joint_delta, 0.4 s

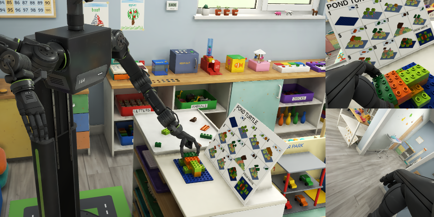R joints 56 139 -60 144 83 -44 46, 278 -441 421, -1 0 -100, 92 -39 -1, 81, tips 13 -10 103, 18 89 104, 3 90 105, -11 90 102, -24 88 86. L joints 5 42 -39 99 -6 -53 107, 479 257 55, 29 -31 -91, -73 -69 0, 58, tips 13 -4 105, 20 -75 105, 5 -75 105, -8 -37 47, -18 -35 43. Torso joints 837. Base. Camera 1013 -1094 910, -42 82 -40, 88 47 5

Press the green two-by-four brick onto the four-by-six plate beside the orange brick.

Rt500500500 L499497499495496503501485t501479498i499510500m500511498r500500500l500500500
